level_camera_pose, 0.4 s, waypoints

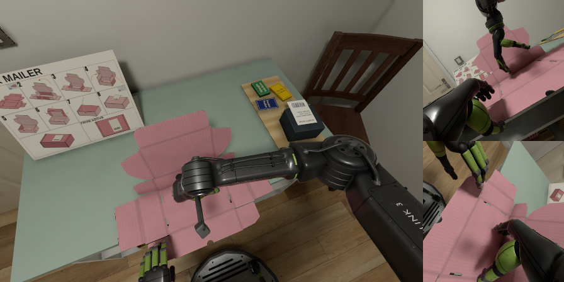R -39 601 150, 41 89 22, -90 43 -5, 96, tips 15 -12 123, 21 106 124, 4 106 125, -13 107 122, -28 104 102. L -124 641 -25, -8 83 55, 28 54 -79, 62, tips 15 -11 124, 20 -92 125, 4 -83 125, -12 -85 122, -28 -86 109. Base. Camera 1471, 0 87 49, 100 0 0
R490650287541589522410543495096t500500500i500500500m500500500r500500500l500500500 L469660244492583555528554421062t500500500i500500500m500500500r500500500l500500500 B500500500

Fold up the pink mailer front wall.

R491653289541588523410544492096m500499500 L471664245488577563528563428050t500499500i500506501m500502500r500502500l500502500
